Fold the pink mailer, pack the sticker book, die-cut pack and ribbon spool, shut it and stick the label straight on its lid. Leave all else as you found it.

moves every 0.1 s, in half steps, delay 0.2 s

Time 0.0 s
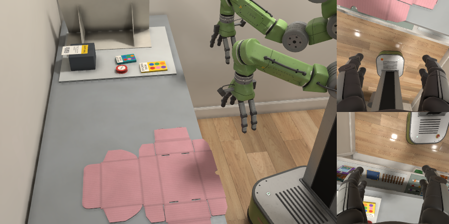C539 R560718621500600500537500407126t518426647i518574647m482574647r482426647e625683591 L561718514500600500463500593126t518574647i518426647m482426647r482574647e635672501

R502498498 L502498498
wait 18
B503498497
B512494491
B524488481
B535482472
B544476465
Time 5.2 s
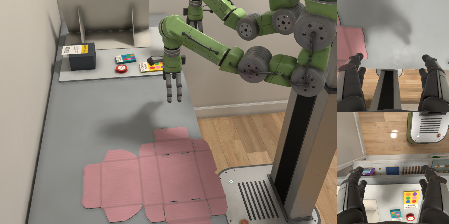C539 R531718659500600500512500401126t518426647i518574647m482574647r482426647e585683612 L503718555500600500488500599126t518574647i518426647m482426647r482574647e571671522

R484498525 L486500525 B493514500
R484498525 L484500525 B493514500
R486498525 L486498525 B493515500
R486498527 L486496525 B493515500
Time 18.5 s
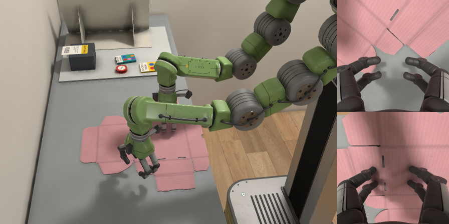C539 R499742534499600499512499401070t518457645i518543645m482543645r482456645e567697565 L475735467493599508570511430048t518532631i518468631m482468631r482531631e556680475

Ri500501501 L495534510
Rm500502500r500504501 L497524516
L499512516
L499502514
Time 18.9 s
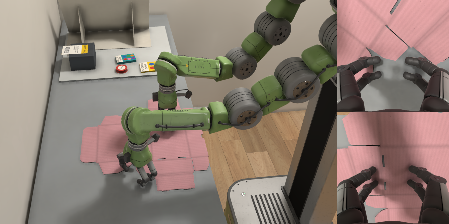C539 R499742534499600500512500401070t518457645i518543645m482543646r482456646e568697565 L474745469493599508569510428048t518532631i518468631m482468631r482531631e554680475

L499496510
L502492506
Ri500501501 L502498500500500500500
L502506494
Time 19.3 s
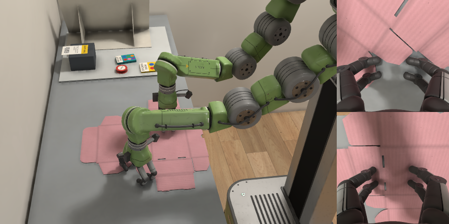C539 R499742534499600500512500401070t518457645i518543645m482543646r482456646e567697565 L473746471493599508569510428050t518534631i518468631m482468631r482531631e554680476

Rr500505500 L500508500t500498499
L499502508
L501496510
L501488508
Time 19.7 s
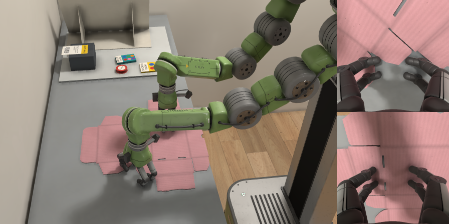C539 R499742534499600500512500401070t518457645i518543645m482544646r482456646e567697565 L473746471493599508569510428049t518532631i518468631m482468631r482531630e554680476

Rm500501500r500506501 L501478508t500497499
Rm500500499 L499472510t500496499
Rm500500499 L499470516
Rm500499500 L499468520t501495499
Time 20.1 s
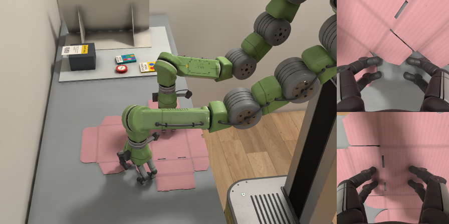C539 R499742534500600499511500401070t518457645i518543645m482544645r482456645e567697565 L474744471493599507569510428051t518534631i518468631m482468631r482532631e554680477

Ri500502501 L498468526
L499478522
Rr500507500 L497506490t500494500
L493534457
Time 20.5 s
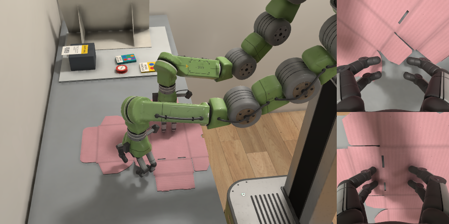C539 R499742533500600500511500401070t518457645i518542645m482543645r482456645e567697565 L473737474493599507568510428051t519534631i518468631m482468631r482532631e554679478

Rr500507500 L491550461
L493548489t500501500
L495532514t500503500
L496510528
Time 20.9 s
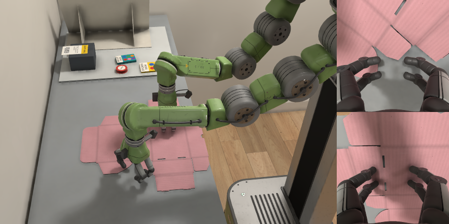C539 R499742534500600499511500401071t518457645i518544645m482543645r482457645e567697565 L472742469494599508569510428045t519529631i518468631m482468631r482532631e552677475

L498500532
L500494530
Rr500506501 L502472524
L507446522500502500500
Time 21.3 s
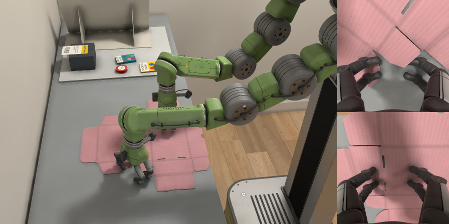C539 R499742534500600499511499401071t518457645i518544645m482543645r482457645e567697565 L471746473493599508569510428048t519531631i518468631m482468631r482531631e551677477

Ri500500501 L507436549502516502500
L507446575504530502500t499500499
L507478581506538502500
L505508575506538502500
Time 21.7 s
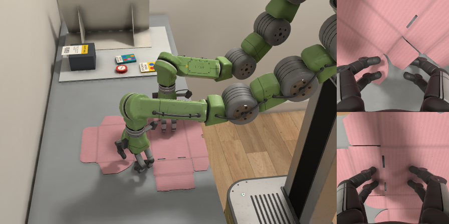C539 R499742534500600500511500401070t518457645i518543645m482543645r482457645e567697565 L472737480492599508565511425048t519532631i518468631m482468631r482532631e553679480

L504530562506538502500
L504534552508538503500
L507538541508538503500
L506536530506534502500
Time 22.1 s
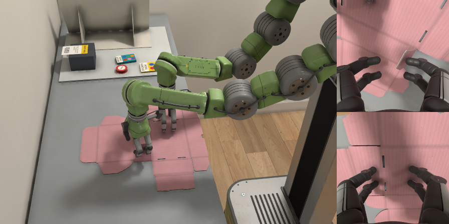C539 R499742534500600500511500401071t518457645i518543645m482543645r482457645e567697565 L473736496493599514542515411049t518532630i518468631m482468631r482532631e554679486

L505524518504522500500
L502502506502510500500t501500500
L502470496500514500500
L507440488498524502500
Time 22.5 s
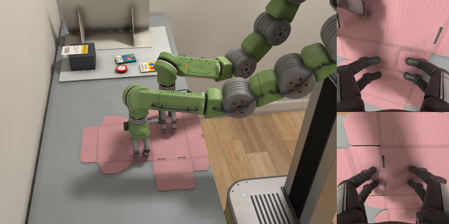C539 R499742534500600500511500401071t518457645i518543645m482543645r482457645e567697565 L474743503496598519520519404048t518532630i518468631m482468631r482532631e553679488

L537430482496532502500
L576442479496534500500
Rr500507501 L606468479496532500500
L610490479496530498500
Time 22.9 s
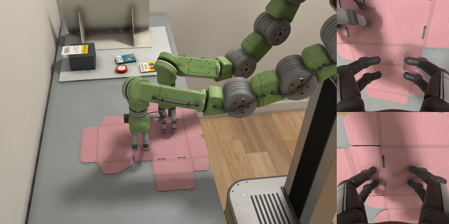C539 R499742534500600500511500401071t518457645i518543645m482543645r482457645e567697565 L477733501498598518505518402048t519532630i518468631m482468631r482532631e555679487

L573500487496520498500
L526500496
hold
L500502500
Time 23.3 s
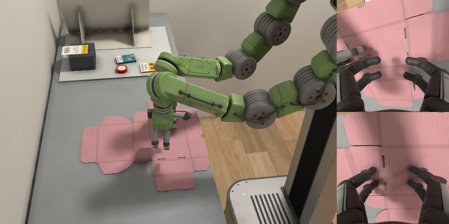C539 R499742534499600500512500401071t518457645i518543645m482543645r482457646e567697565 L496729497500599515485515402048t519532630i518468631m482468631r482532631e570689486

Ri500499500r500506500
hold
L508502497500502498500
L549504487500514500500
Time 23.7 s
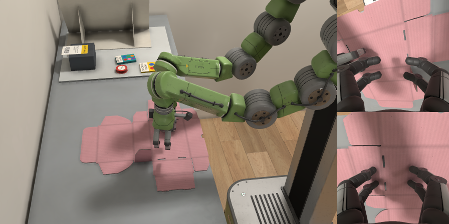C539 R499742534499600500512500401071t518457645i518544645m482543645r482457645e567697565 L497729497501599515484515402048t519532630i518468631m482468631r482532631e570689486

Re502506502 L592506472498526500500e585508492
Ri500499501e502508502 L611510455496532500500e605496487
Re502508502 L610514441496532500500e605488487
Rr500506501e502508500 L605520435496532500500e601492489
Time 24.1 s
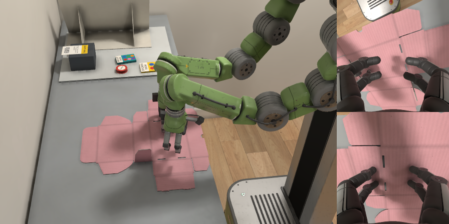C539 R499742534499600500511500401071t518457645i518544645m482543645r482457645e567697565 L509730493503599514473514405048t519532630i518468631m482468631r482532631e579690485

L599524434496532500500
Rm500501500 L578534443496526500500
L553546457496518498500
Ri500498501 L526550474
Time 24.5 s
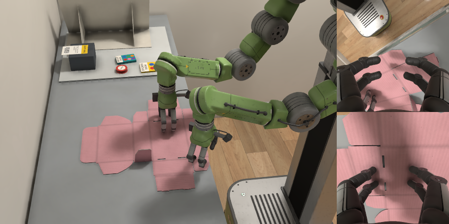C539 R499742534499600500511500401071t518457645i518543645m482543645r482457645e567698565 L531734480504599511452511413048t519532630i518468631m482468631r482532631e600689483

L509544487
L500532500
L499524512
L499512516
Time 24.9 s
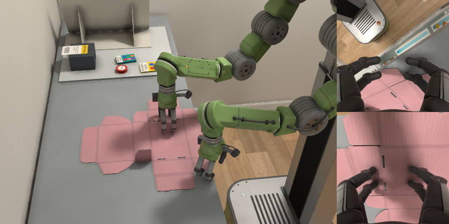C539 R499742534499600500511500401071t518457645i518543645m482543645r482457645e567698565 L536744475506599509447511416048t519532630i518468631m482468631r482532631e607693483

L499502516
L499496510
L500492506500502500500
L498498498
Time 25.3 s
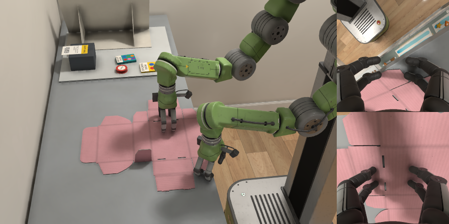C539 R499742534499600500511500401070t518457645i518543645m482543645r482457645e567698565 L536746477506599509448510415048t519532630i518468631m482468631r482533631e607694483

L500506494
L500508500
L499502508
Ri500498501 L499494508
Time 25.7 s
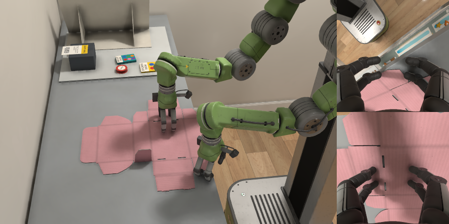C539 R499742534499600500511500401070t518457645i518543645m482543645r482457645e567698565 L535746477506599509447510416048t519532630i518468631m482468631r482532630e607694483

L500486506
L500478506
L499474510
L497470514r500497499
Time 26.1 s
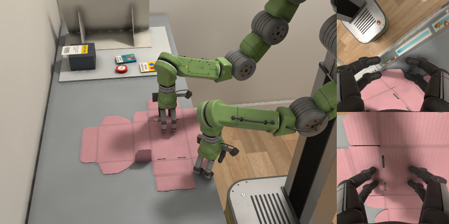C539 R499742534499600500511500401070t518457645i518543645m482543645r482457645e567698565 L536744478506599508447510416048t519532630i518468631m482468631r482534631e607694483

L497468516r500496499
L497468522r500495499
L499476518r500495499
L509502487
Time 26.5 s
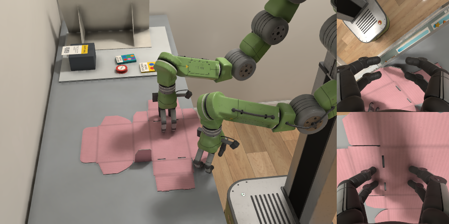C539 R499742534499600500511500401070t518457645i518543645m482543645r482457645e567698565 L535738480506600508447510416048t519532630i518468631m482468631r482534631e607692483

L517532455r500496499
L517548463r500497499
L509550491r500501500
L503532516
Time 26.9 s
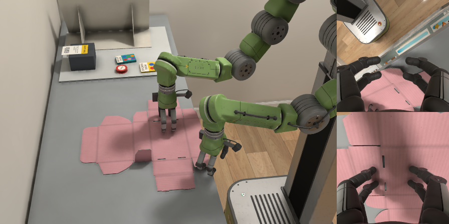C539 R499742534500600500511500401071t518457645i518543645m482543645r482457645e567698565 L537741476506599509447511416048t519532630i518468631m482468631r482530630e608691483

L500512528r500502501
Rr500507500 L498500532
L498494530r500502501
L494470524
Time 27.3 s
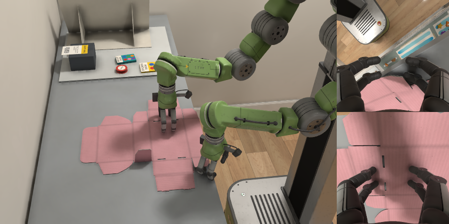C539 R499742534500600500511500401070t518457645i518543645m482543645r482457645e567698565 L538746479506599508447510416049t519532630i518468631m482468631r482531630e610695484

L489444521r500501500
Rr500507501 L485438543502496498500
Re504506502 L481446567504492498500e476470506
L483476571506490496500r500499499e479480509
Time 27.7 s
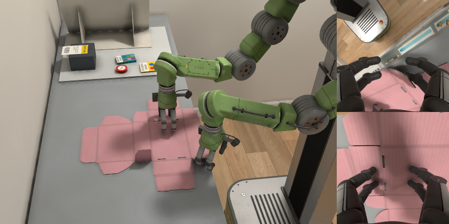C539 R499742534500600500511500401070t518457645i518543645m482543645r482457645e567698565 L536738484506599508447510416048t519532630i518468631m482468631r482533631e608693484

L488508565508492497500
L490528553508492497500
L493536546506490496500
L496538534506490498500r500499500
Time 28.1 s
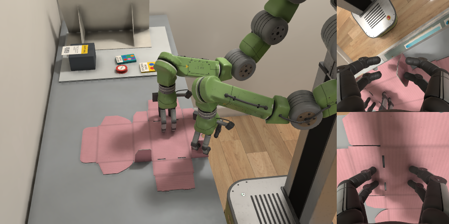C539 R499742534499600500511500401071t518457645i518543645m482543645r482457645e567698565 L533736499507599513453515413048t519532630i518468631m482468631r482532630e604689486

L496536526506492498500
L497522514504494498500
hold
L502502500
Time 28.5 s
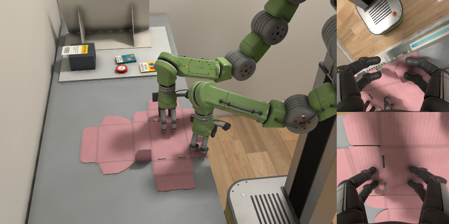C539 R499742534499600500511500401070t518457645i518543645m482543645r482457645e567698565 L532743505509598517459519411048t519532630i518468631m482468631r482532630e602694487

hold
hold
L500502500
L500496500r500501502
L500468496500502500500
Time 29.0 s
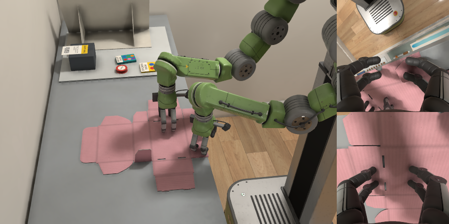C539 R499742534499600500511500401071t518457645i518543645m482543645r482457645e567698564 L532743506508598518460519411048t519532630i518468631m482468631r482531630e602695487

L495438490498506502500
L465430478496506502500
L432442467496506502500r500500499
L405466459496506502500e412454496
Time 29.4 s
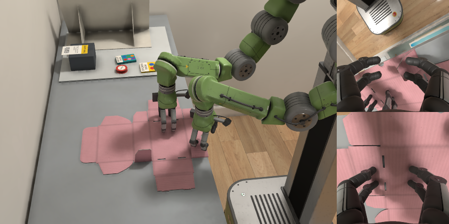C539 R499742534499600500511500401071t518457645i518543645m482543645r482457645e567698564 L531735504508598517457518411048t519532630i518468631m482468631r482532632e602692487

Rr500506500 L397490453496506502500e408462492
Ri500497501 L410502436496506502500e421472483
L437508418496506504500e446484474
L477512400496506506500e484496469
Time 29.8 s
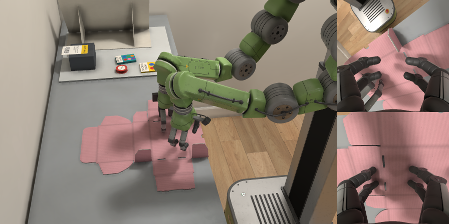C539 R499742534500600500511500401071t518457645i518543645m482543645r482457645e567698565 L512729495508599514454516413048t519532630i518468631m482468631r482532631e585683486

L510518388496506506500
L528522384496506504500
L528522388496506502500
L522534409496504502500
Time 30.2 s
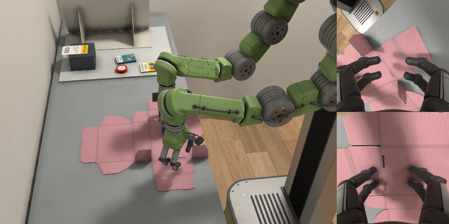C539 R499742534500600499511499401070t518457645i518543645m482543645r482457645e567698565 L509732473506599511449513415048t519532630i518468631m482468631r482532631e579681479

L514546435496502502500
L507550462
L501542484
L500532502
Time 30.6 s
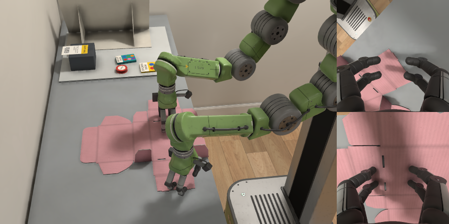C539 R499742534500600499511499401070t518457645i518543645m482543645r482457645e567698565 L513740455506599509447511416048t519532630i518468631m482468631r482532631e582684473

Rr500507501 L497522512
L497512518
L499502518
L501496512
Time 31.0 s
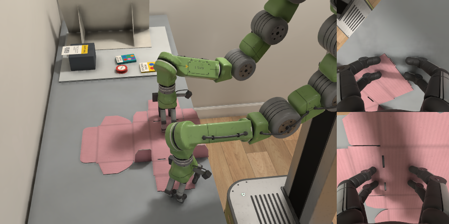C539 R499742534500600499511499401070t518457645i518543645m482543645r482457645e567698565 L512746456506599509447510416048t519532630i518468631m482468631r482532630e582686473

L500492506
Ri500498501 L498498498r500497500
L501506492
L500506498r500497500
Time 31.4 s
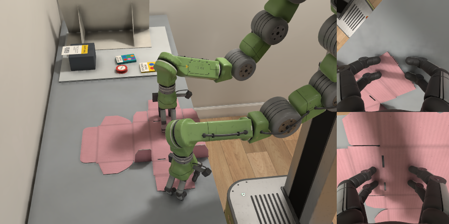C539 R499742533500600500511500401070t518457645i518542645m482543645r482456645e567698565 L512745457505600508447510416048t519532630i518468631m482468631r482534631e583687474

L499502508r500499500
L499496510
L500488506
L500474506
